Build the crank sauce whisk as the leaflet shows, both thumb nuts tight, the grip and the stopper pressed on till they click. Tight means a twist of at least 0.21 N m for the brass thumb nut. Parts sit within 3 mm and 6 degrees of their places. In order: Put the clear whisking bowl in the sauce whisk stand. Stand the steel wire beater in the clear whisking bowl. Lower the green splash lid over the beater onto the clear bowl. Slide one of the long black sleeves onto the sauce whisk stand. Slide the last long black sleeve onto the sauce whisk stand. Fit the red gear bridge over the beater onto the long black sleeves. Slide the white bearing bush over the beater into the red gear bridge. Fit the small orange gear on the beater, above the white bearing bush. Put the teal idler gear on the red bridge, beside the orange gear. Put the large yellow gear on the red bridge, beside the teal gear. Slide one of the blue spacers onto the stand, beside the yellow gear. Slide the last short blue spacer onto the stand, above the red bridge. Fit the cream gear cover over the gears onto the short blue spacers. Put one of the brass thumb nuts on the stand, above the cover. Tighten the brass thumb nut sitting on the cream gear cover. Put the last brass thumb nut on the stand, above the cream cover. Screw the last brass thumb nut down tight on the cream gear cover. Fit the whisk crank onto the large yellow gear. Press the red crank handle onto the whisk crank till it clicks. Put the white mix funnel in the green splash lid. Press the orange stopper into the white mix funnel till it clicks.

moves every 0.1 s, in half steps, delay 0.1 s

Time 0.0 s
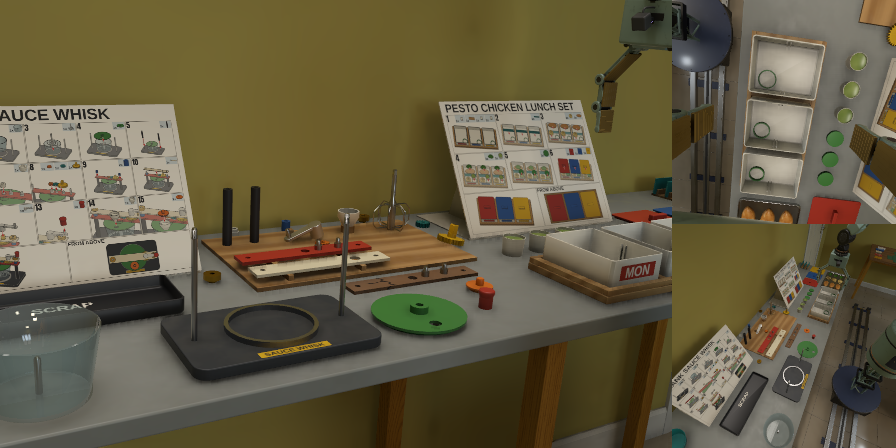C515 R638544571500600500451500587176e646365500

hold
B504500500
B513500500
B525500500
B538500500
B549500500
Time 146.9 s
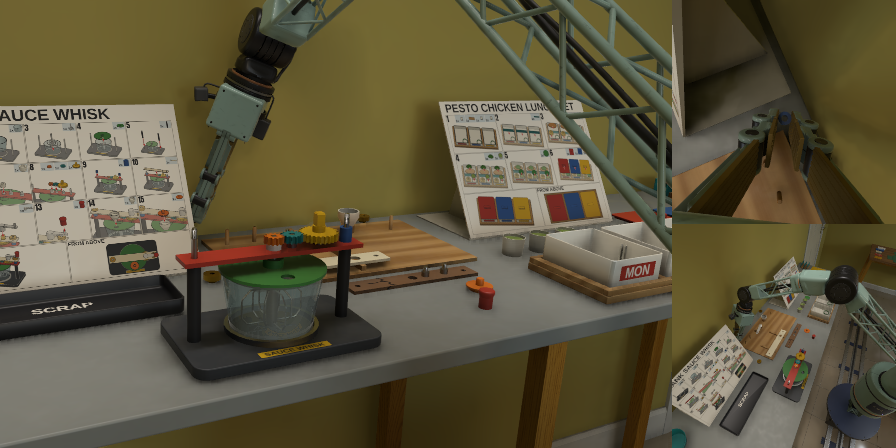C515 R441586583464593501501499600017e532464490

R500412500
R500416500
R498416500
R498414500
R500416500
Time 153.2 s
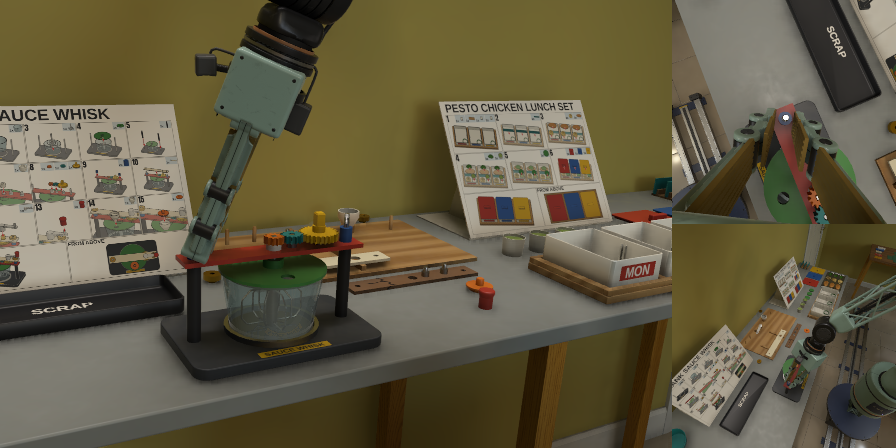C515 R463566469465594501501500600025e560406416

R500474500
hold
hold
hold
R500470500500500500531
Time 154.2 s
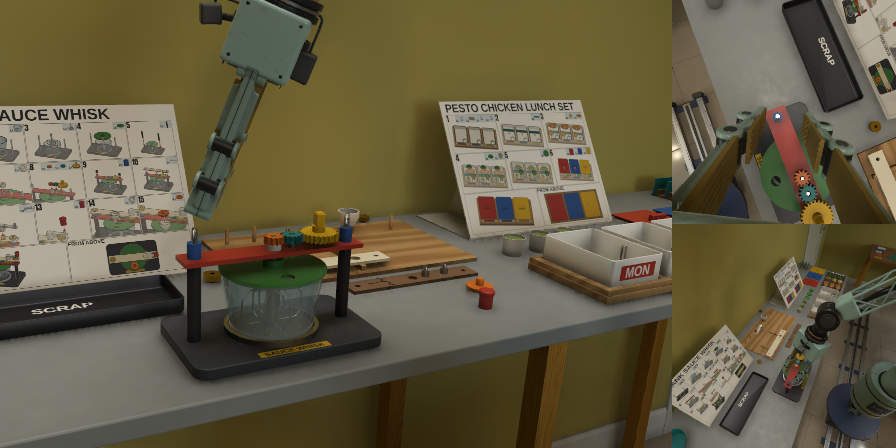C515 R465551473466594500499499600056e568403411

R550522615500480485500
R552526615502478483500
R551532613504478483500
R551540613504480484500
R553546611506482484500
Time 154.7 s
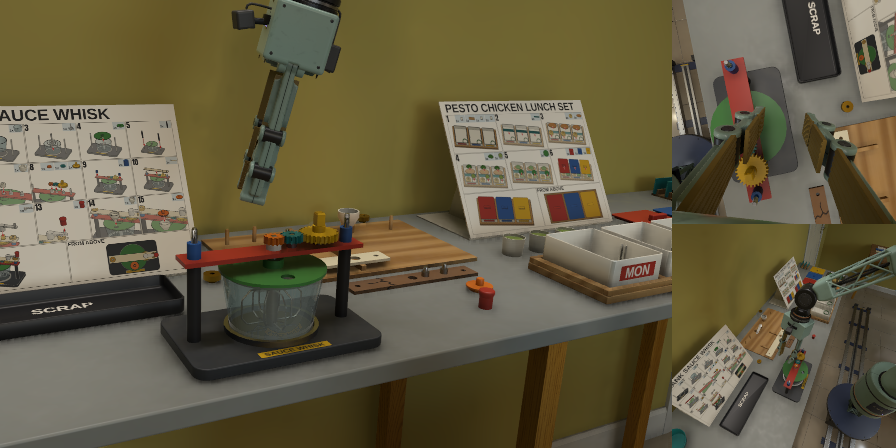C515 R477554500478597494480501598056e562409430

R550552609508482483500
R550558607508482483500
R549560605509480485500
R549562605509480485500
R546562602511482487500
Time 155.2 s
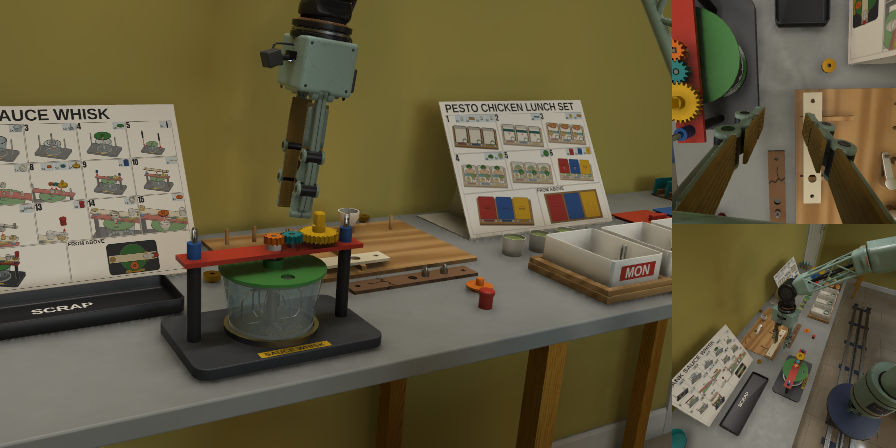C515 R491569531491599495461502592056e555423455

R542568593511484487500
R536572578510486489500
R520568548509492494500
R509556520
R503532503506500499500
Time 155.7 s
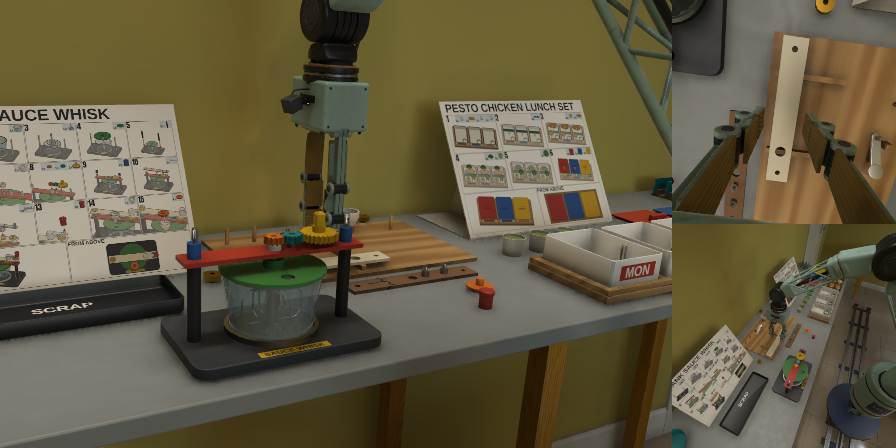C515 R499584549499600497451502587056e551433468

hold
hold
hold
R500522500
R502540500
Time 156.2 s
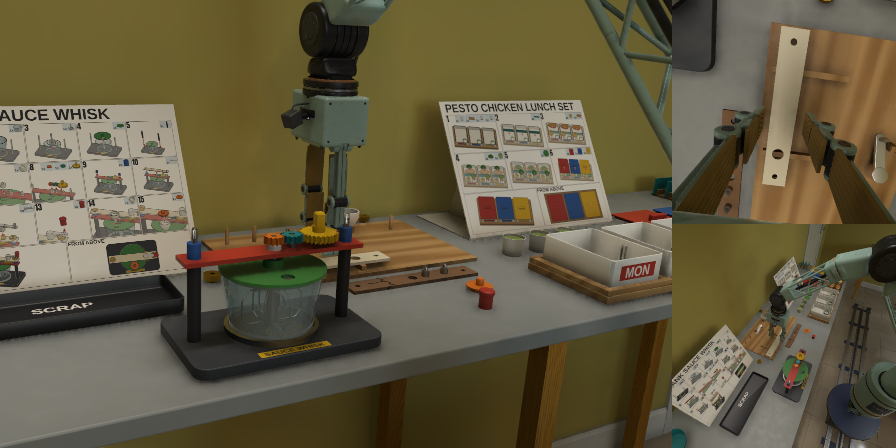C515 R499588549500600500451500587056e550434469

R502544500
R502526500502500500500
R500510500
hold
hold
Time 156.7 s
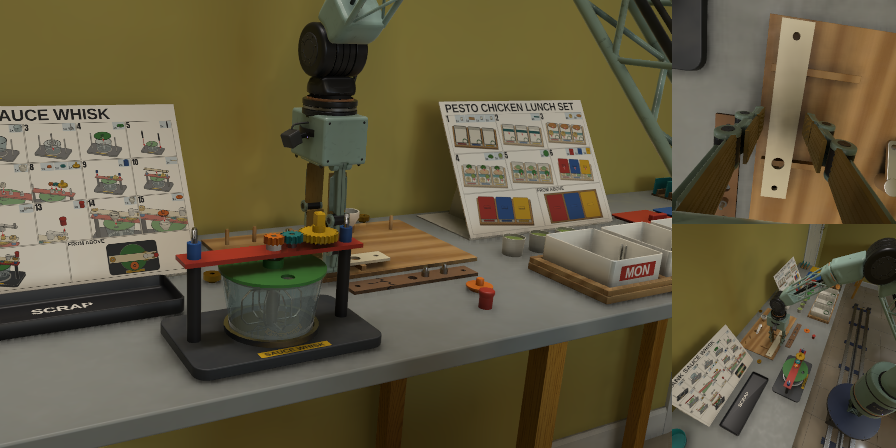C515 R500596549500600500451500587056e548436472

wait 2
R500500500500500500460
R500500500500500500460
R500500500500500500460
R500500500500500500460
R500500500500500500460
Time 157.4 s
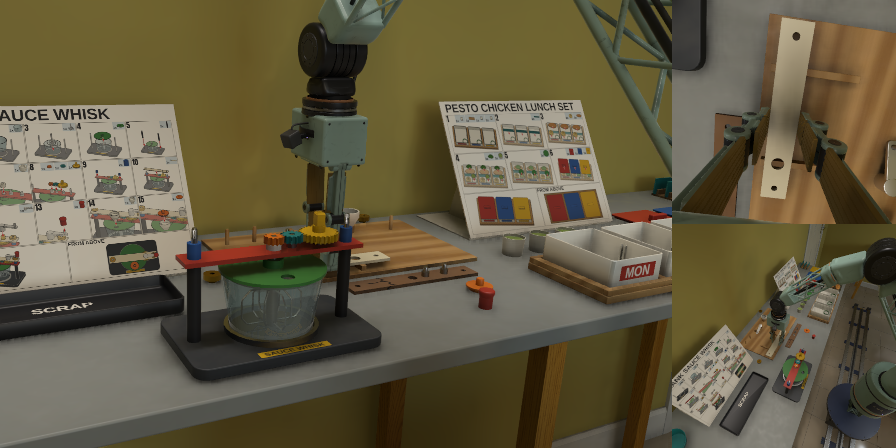C515 R500596549500600501451500587040e548436471

hold
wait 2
R500484500
R500468500
R500448500
R500436498
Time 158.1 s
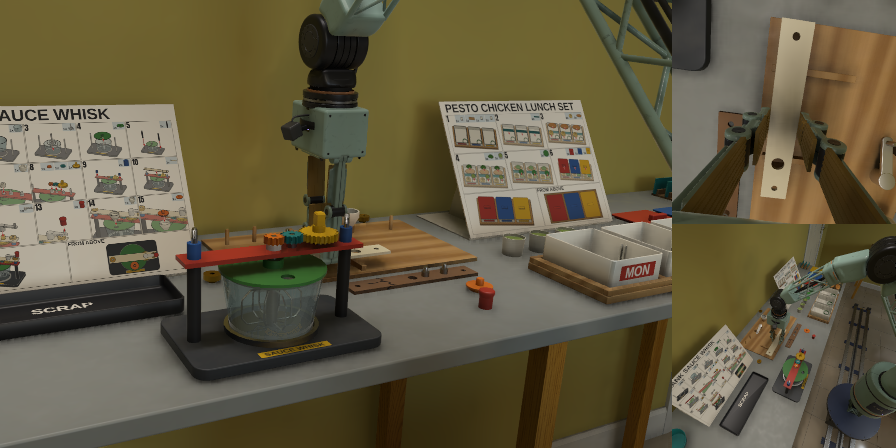C515 R500591549500600501451499587039e549435470

R496416484
R492400469
R487396448
R483396434
R481400426
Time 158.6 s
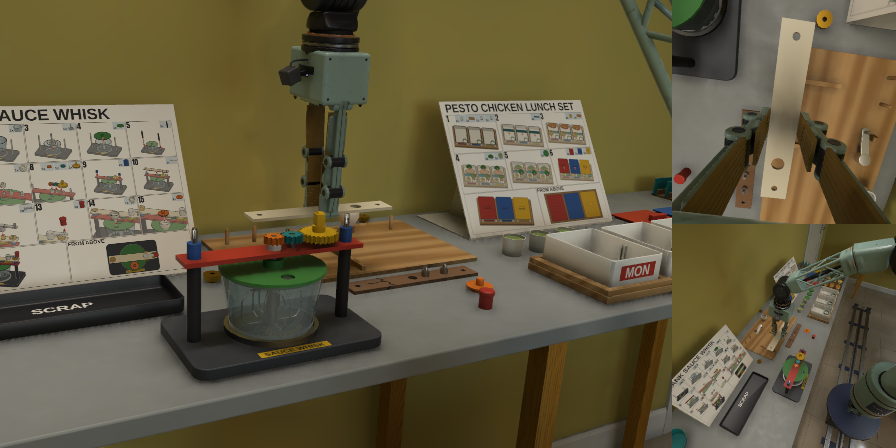C515 R498568542499600502451498587039e554425458

R484410428
R483436432
R483462434
R480482419
R476488397
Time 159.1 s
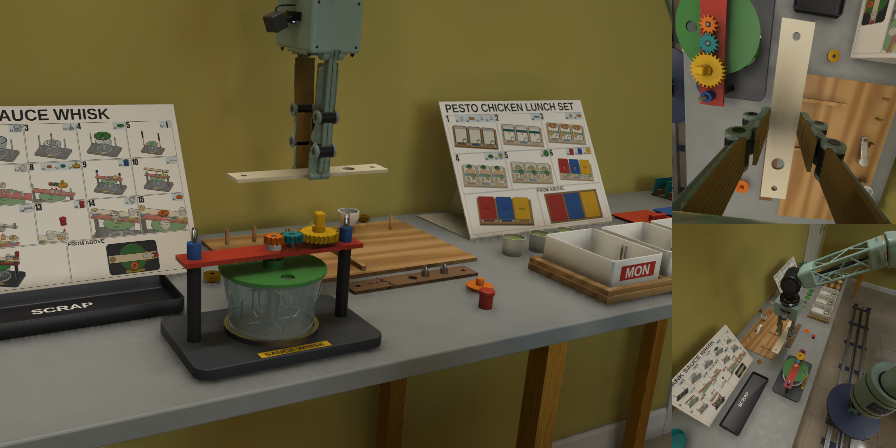C515 R494550523500600502451498587039e559414440

R472490381
R469492376
R469494378
R473496385
R480508412
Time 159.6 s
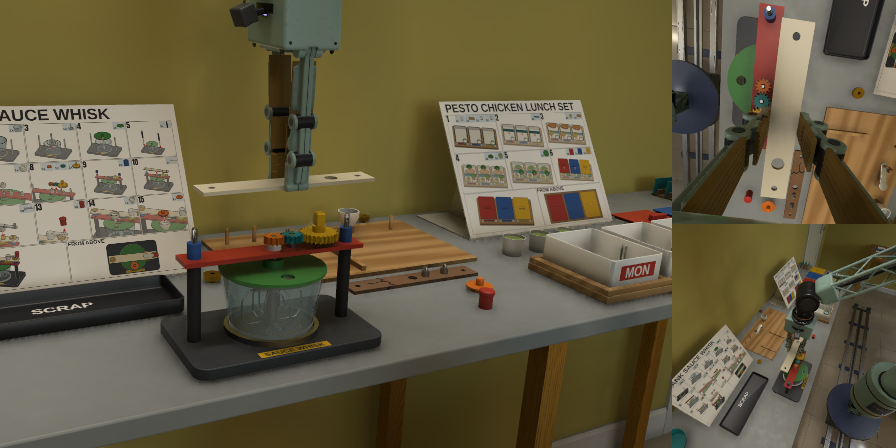C515 R486548493501600503451498587039e562407422

R486516444
R492516475
hold
hold
hold
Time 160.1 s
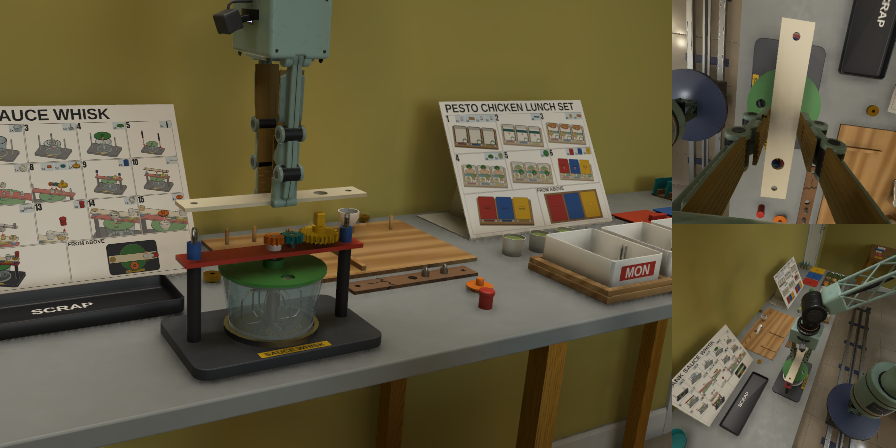C515 R484551483500600501451499587039e562406417

R500518500
R500536500
R500538500
R500524500
R500516500500500500500
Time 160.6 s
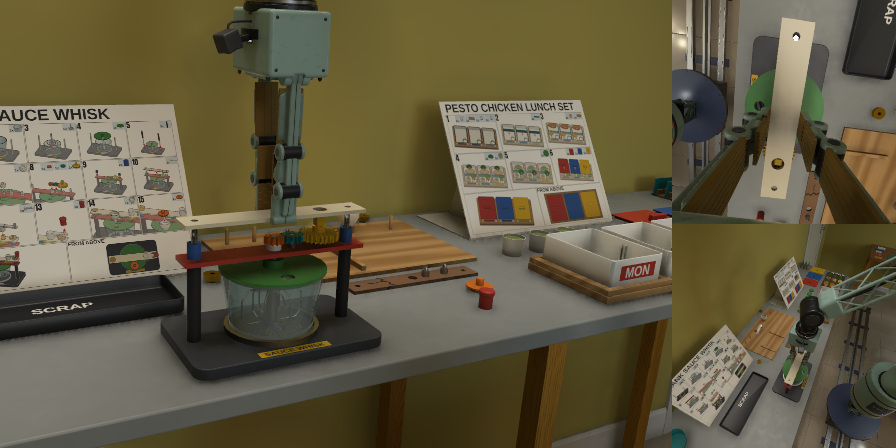C515 R484557483501600500451500587039e559407419

R500514500
R500510500
hold
hold
hold
R500504500
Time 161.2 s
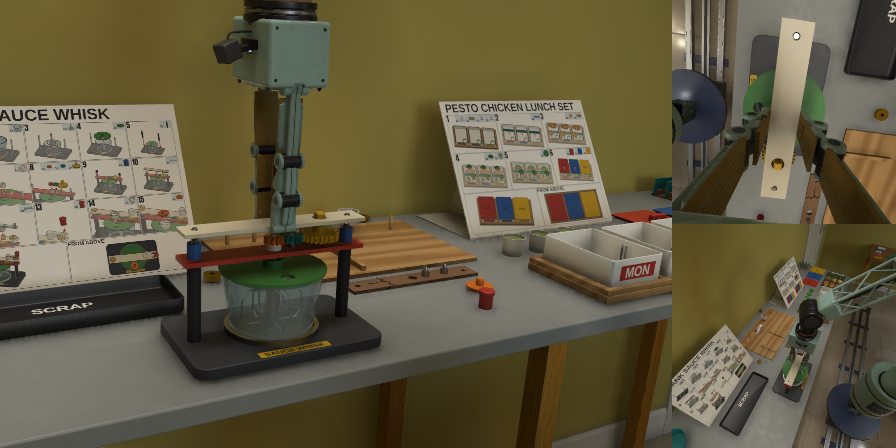C515 R484559483501600500451500587039e558408420

R500510500
R500514500
R500514500
R500510500
R498506499
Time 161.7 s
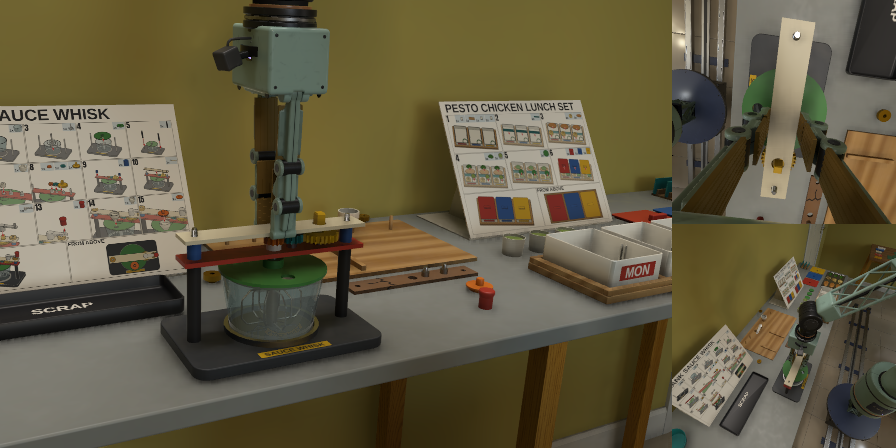C515 R484562483501600500451500587039e557408421

hold
R500502500
hold
hold
R500502500500500500510
R500502500500500500508
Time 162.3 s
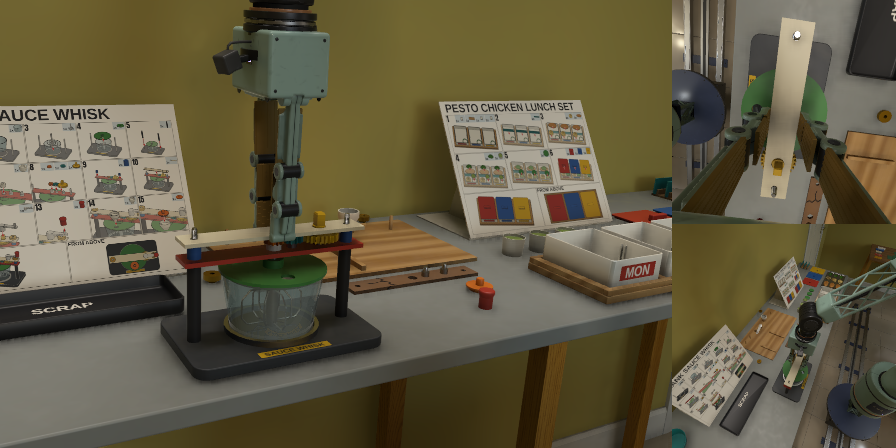C515 R484562482500600500451500587039e557408421

hold
hold
hold
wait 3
R500488500
R500476500
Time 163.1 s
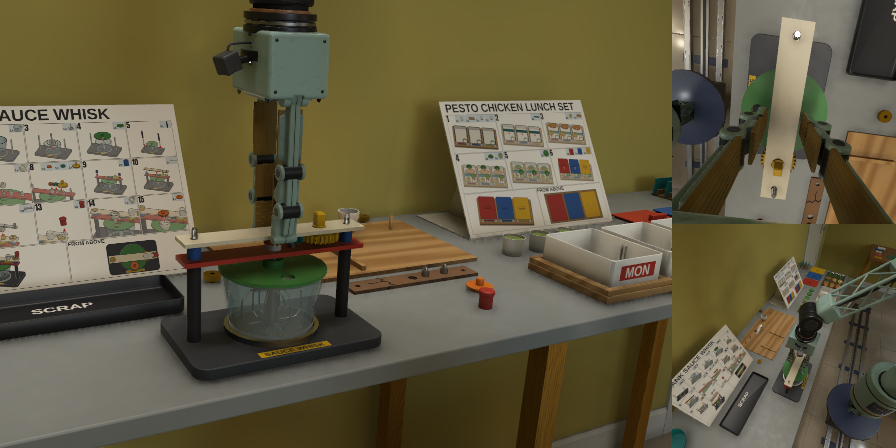C515 R484562482500600500451500587047e557408421

R500460500
R501452504
R505446521500506500500
R510450547498514500500
R519476584497524503500
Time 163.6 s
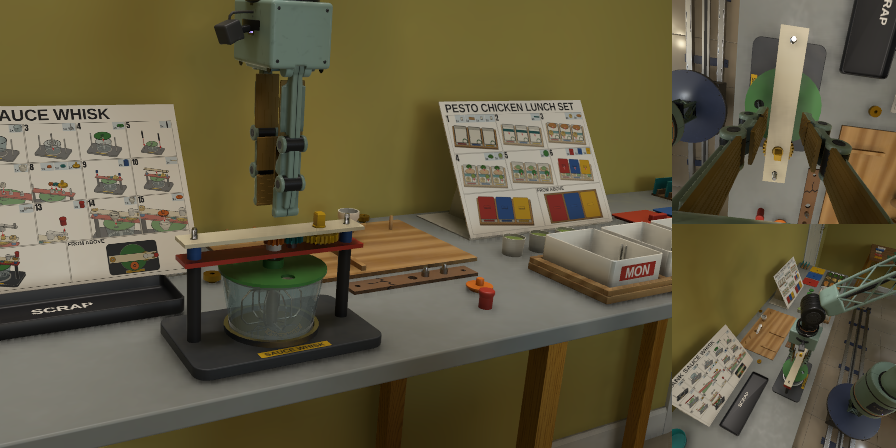C515 R484552484500600501452499588047e561406418

R526498611497532503500
R532514626499536502500
R530516627501538504500
R529518625503538503500
R532520626503536503500
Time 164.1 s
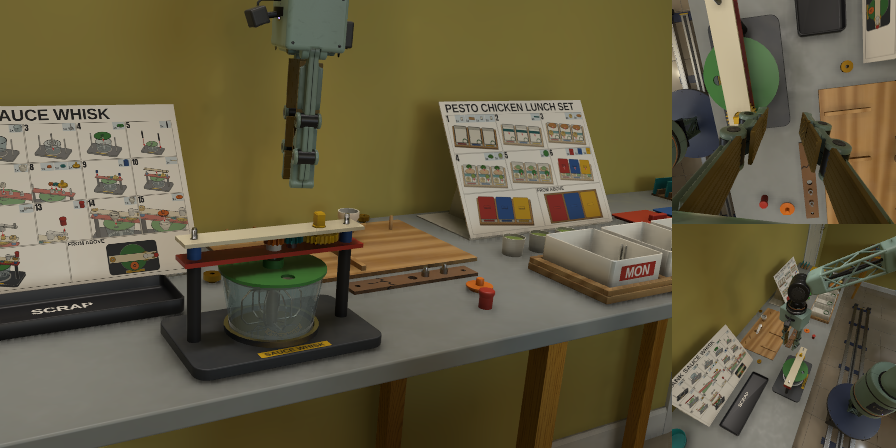C515 R490550511497600498478502598047e561411433

R532522626503536503500
R532522626505536505500
R529524625505536505500
R530522627507538504500
R530522629507538504500
